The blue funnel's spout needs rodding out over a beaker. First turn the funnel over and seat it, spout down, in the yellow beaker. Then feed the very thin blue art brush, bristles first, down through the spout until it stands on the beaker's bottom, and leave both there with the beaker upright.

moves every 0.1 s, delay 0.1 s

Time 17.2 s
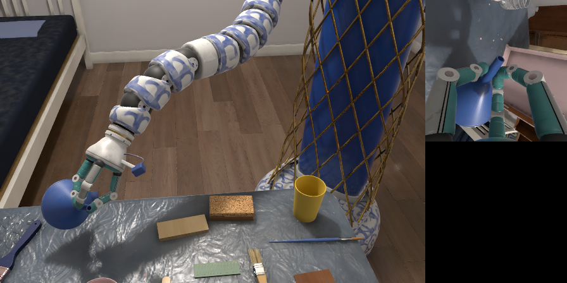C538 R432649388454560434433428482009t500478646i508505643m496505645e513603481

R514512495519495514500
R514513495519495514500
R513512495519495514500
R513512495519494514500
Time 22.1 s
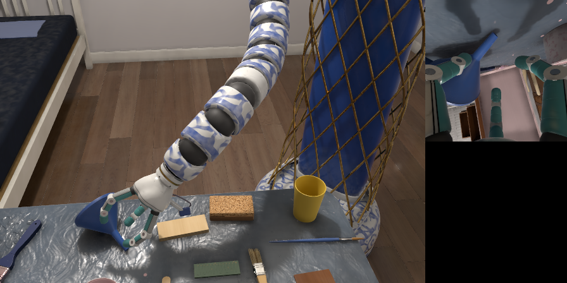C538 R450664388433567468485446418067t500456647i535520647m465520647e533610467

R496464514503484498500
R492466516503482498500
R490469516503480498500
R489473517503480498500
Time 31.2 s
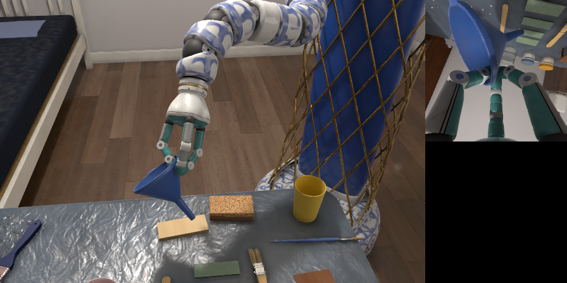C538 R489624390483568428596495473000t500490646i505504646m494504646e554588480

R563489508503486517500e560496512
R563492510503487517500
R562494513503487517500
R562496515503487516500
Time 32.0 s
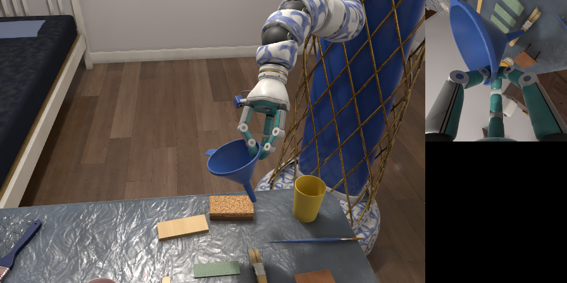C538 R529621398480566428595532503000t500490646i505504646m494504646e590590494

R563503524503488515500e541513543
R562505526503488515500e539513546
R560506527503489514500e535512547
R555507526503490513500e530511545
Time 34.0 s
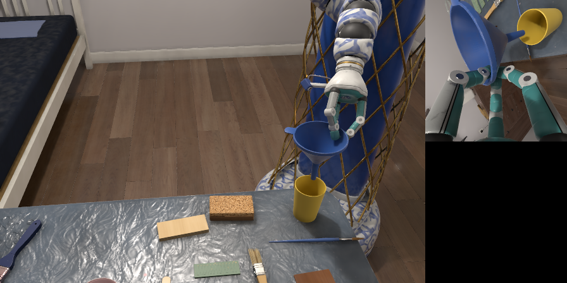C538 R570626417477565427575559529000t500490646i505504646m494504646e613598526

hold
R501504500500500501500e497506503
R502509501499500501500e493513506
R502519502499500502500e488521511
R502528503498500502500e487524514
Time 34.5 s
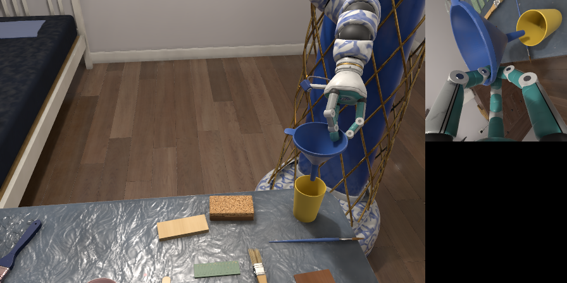C538 R570627417477564427575560529000t500490646i505504646m494504646e611602528

R503536503498500502500e482530516
R502540503499500502500e482530515
R501542503e485526512
R500540502e490520509
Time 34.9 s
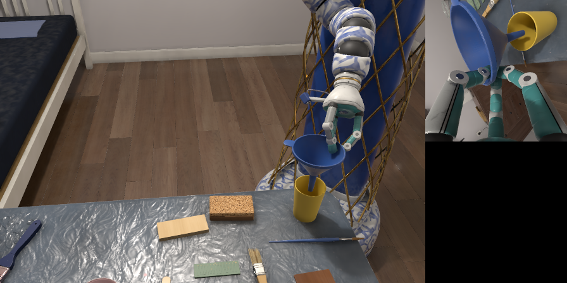C538 R571639417475562426573562528000t500490646i505504646m494504646e606611532

R501535501e495514507
R501528500e496511505
R500520500e497507503
R500514500e498505502
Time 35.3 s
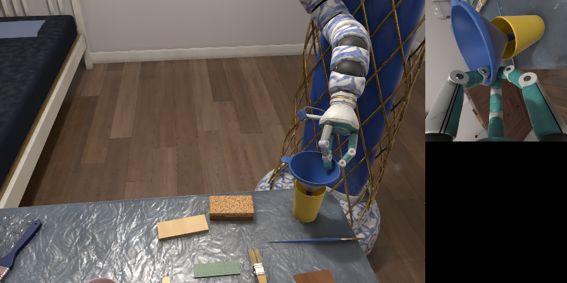C538 R570650418475563426573562528000t500490646i505504646m494503646e604615534

R501509500
R501505500
hold
hold
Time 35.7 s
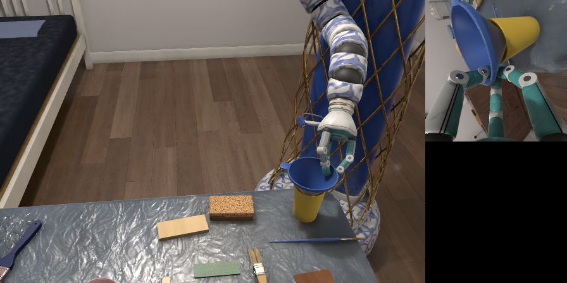C538 R571653418475563426573562528000t500490646i505504646m494503646e604616534

hold
Rt500508496i490494494m510494494
Rt500501500i499500500m501500500
Rt500498500i502501500m498501500
Rt500496500i503502500m496502500
Rt500490499i511505499m490505499
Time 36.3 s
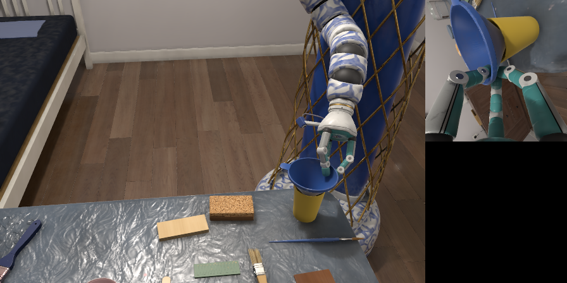C538 R571653418475563426573562528004t500488647i507505647m493505646e604616534

Rt500484499i514507500m488507500
Rt500491500
Rm493504501
hold
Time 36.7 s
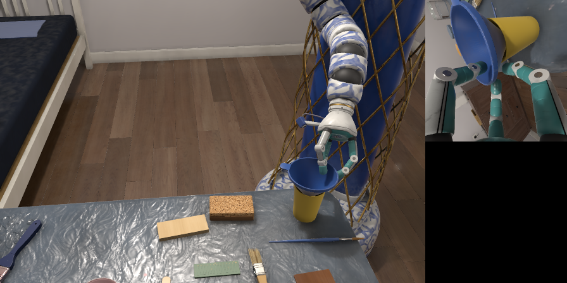C538 R571653418475563426573562528030t500475646i519511646m482511646e604616534

hold
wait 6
R501498502
R502495505e496502506
R503489510e492503511
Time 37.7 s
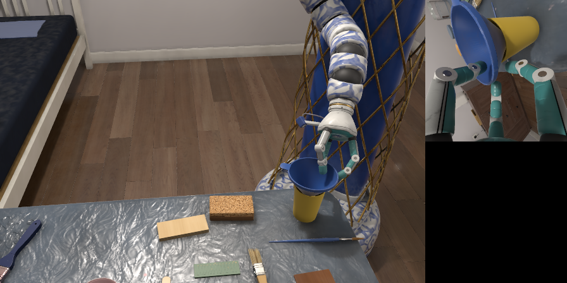C538 R571653418475563426573562528032t500476646i521512647m479512646e604616535

R504483514e488504515
R506474517e484503516
R507467518e487499514
R507462517e493494511
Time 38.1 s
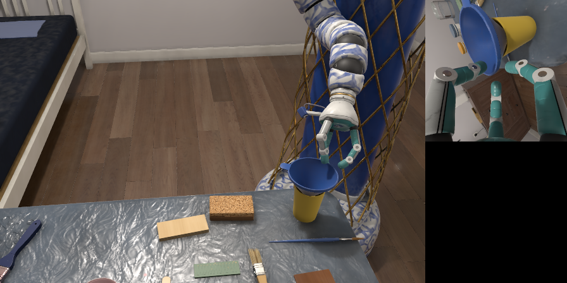C538 R572645423476562426573562528032t500476646i521512647m479512646e599617540

R506461516e499490508
R504464513e501489505
R504474510e502491503
R502483506
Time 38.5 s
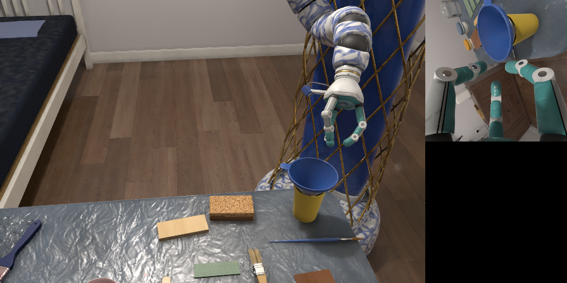C538 R574634428476562426573562528032t500476646i521512647m479512646e599614542

hold
R501497501
hold
hold
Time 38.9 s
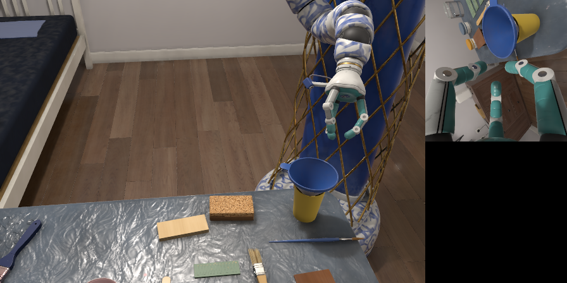C538 R574631429475563426573562528032t500476646i521512647m479512646e599613542

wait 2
Rt500492503i507504503m493504503
Rt500475505i523513505m477513505
Rt500456504i540523503m460523503
Rt500455498i542524497m457524497
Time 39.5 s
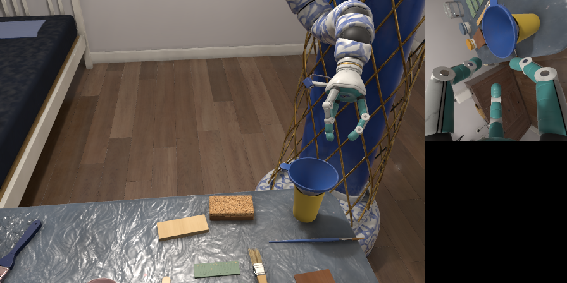C538 R574631429475563426573562528078t500452652i540524652m460523652e599613542

Rt500465495i531517495m469518495
Rt500482495i516509495
hold
hold
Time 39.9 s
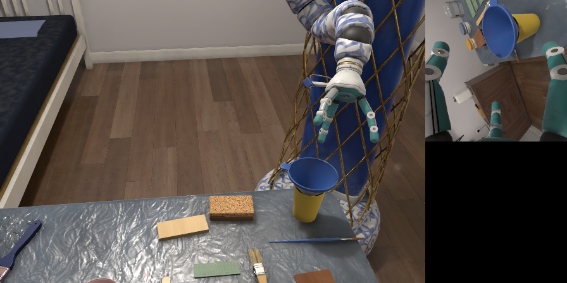C538 R574631429475563426573562528142t500418647i570540647m429541647e599613542

hold
R496500498t500509501i493496500m507496500
R491499496501500499500t500513500i490494500m510494500
R482497493503500499500t500512500i490495500
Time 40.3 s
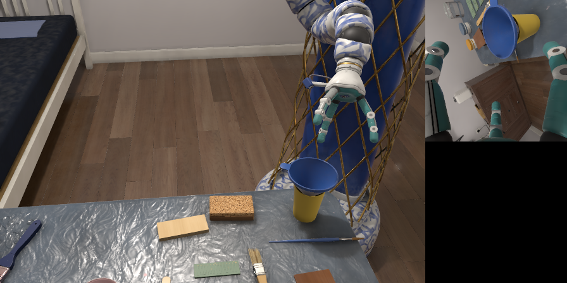C538 R573631428475563426573562528133t500425648i565537647m435537648e599613541

R473495489505500498500t500508499i491495499m508495499
R466494486507500497500t500505499i491495499m508495499e485494466
R463495484508500497500t500505500i491494500m509495500e484492461
R463496484508500497500t500505500i490494500m510495500e483491459
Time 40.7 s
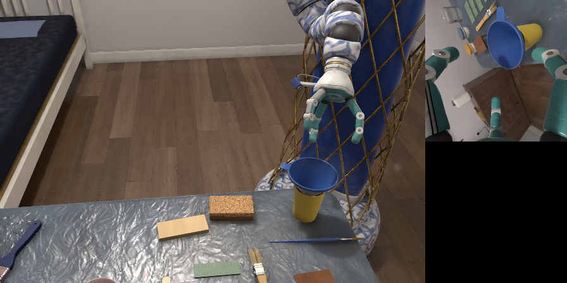C538 R563630425477568430575558532111t500435646i554531646m445531647e594612531

R463496484508500497500t500507500i489494500m510494500e481490458
R465498484508500496500t500508500i490494500m510494500e480490459
R466499484508500496500t500508500i489494499m510494500e479490458
R469500483508500496500t500508500i489494494m510494496e479490459
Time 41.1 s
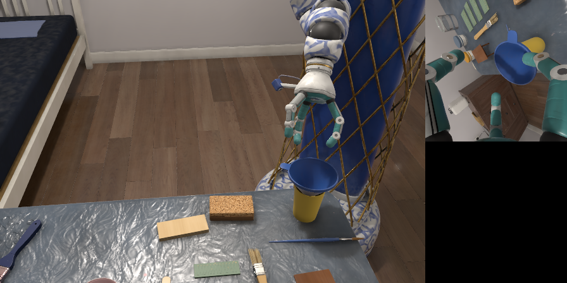C538 R551630420481575437578551537087t500443647i542524646m457525647e587609518

R470501483508500497500t500508500i490494491m510494492e478490460
R473503484508500497500t500508500i489493488m510494489e478490462
R474504484508500497500t500511496i490494491m511494489e478490463
R476503483508500497500t500512493i490495495m510494493e478490463
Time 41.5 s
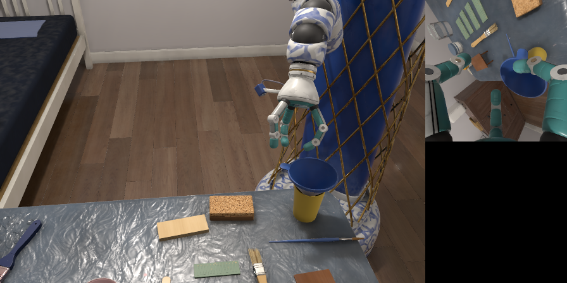C538 R542631414483581444579545541059t500454646i528516635m470517636e580606506

R478506483508500497500t500512490i491495498m510495497e478490464
R481509484509500496500t500512489i490494499m509495499e480490466
R482508483508500496500t500510493i495497500
R484508483508500497500t500508496i495497500m505497500
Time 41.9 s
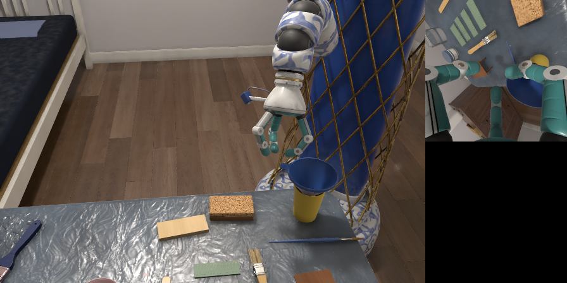C538 R535634409487586451581537545032t500470634i517510633m481511633e573602494

R486512483508499497500t500506499m504497500
R488513483508499497500t500505500m503498500
R489513483507500496500t500505500
R492515483508500496500t500507500
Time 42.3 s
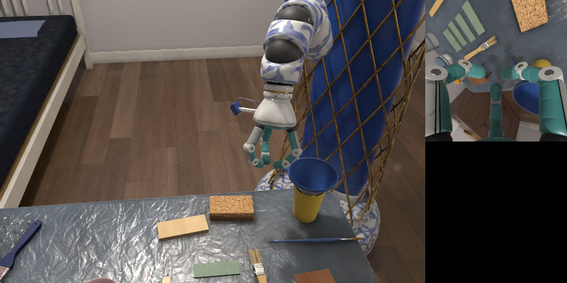C538 R530638403491591460582530549023t500477633i515509633m485509633e566600485

R493516483508500497500
R495516482507500497500t500501499i499499499m502499499
R497518482507500497500t500502498i495497497m506497497
R499520483507500497500t500502500i500501500m500501500
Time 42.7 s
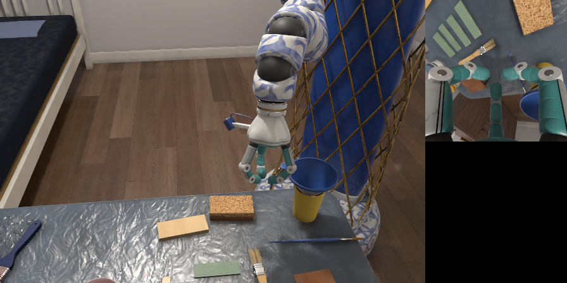C538 R528645398494595468583522551018t500481632i514508632m487508632e560597476

R501522483508500497500i501501501m499501501
R503521482507500497500t500501501
R506524482508500496500
R508525482507500496500m499500500
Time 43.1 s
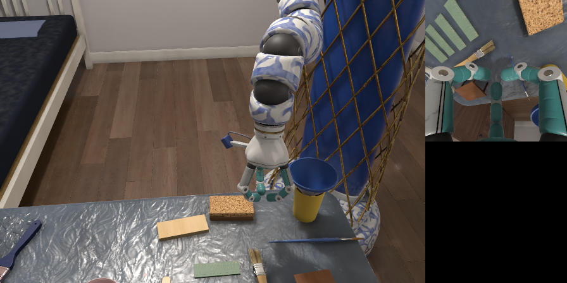C538 R528653392498597477584514552017t500483633i514509633m486508633e555595468

R509526481507500496500
R511527482507500497500
R512528482507500497500
R514528484506500497500
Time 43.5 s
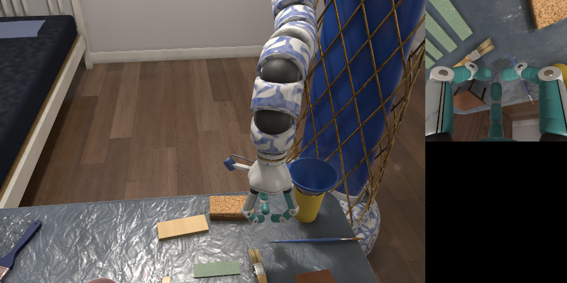C538 R531662386502599486584506553018t500483633i515509633m485508633e549591459

R514529488506500497500
R515527495
R514525502503500499500
R513523507
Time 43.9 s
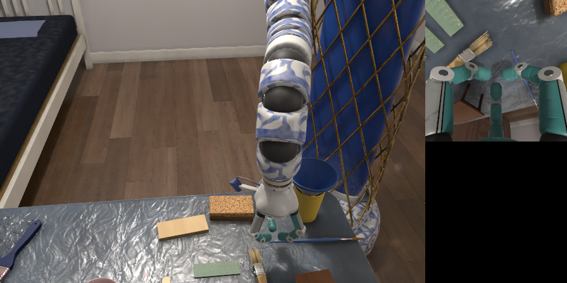C538 R535671383504600492584501554018t500483633i515509633m485508633e545589453

R511521509
R509516508
R506511506
R504506504
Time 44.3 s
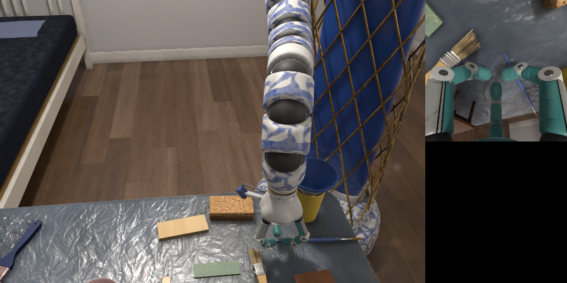C538 R538677385504600493584500554018t500483633i515509633m485508633e547592454

hold
hold
hold
R503501502
R504502504500501500500
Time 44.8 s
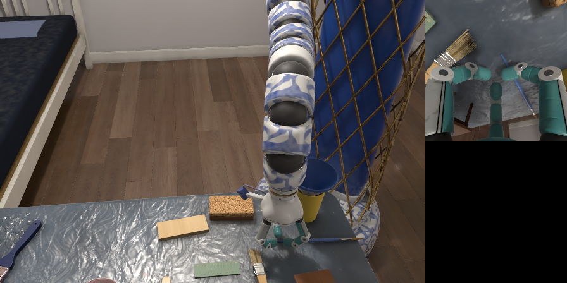C538 R539678386504600493584500554018t500483633i515509633m485508633e547593455

R506505507
R507506509499502499500
R507506509
R506505508
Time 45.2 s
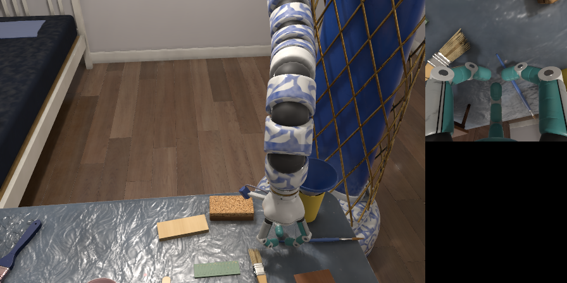C538 R540680388505600492585500552018t500483633i515509633m485508633e550596458

hold
hold
hold
hold
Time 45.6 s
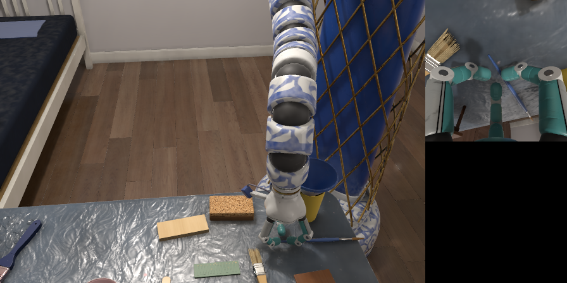C538 R541681389505600492585500552018t500483633i515509633m485508633e551597459

R501500501
R501502501501501501500
R501503501
R501504500
R501505500
R501505500
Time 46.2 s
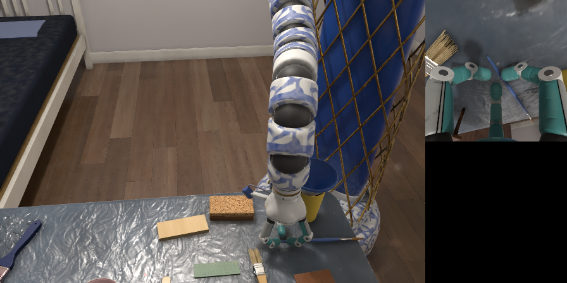C538 R542682390504600493586500551018t500483633i515509633m485508633e551597458

R500505500
R500505501
R500505501
R501505501
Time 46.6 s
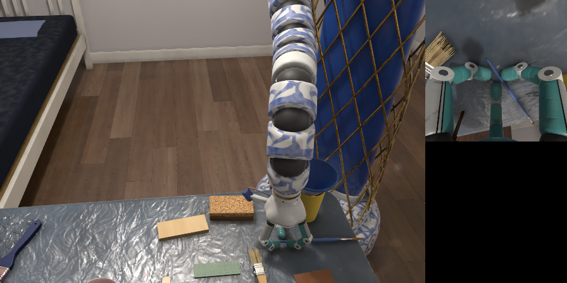C538 R541684390504600493586500551018t500483633i514509632m485508633e550597458

R501499500
hold
hold
Ri502500501
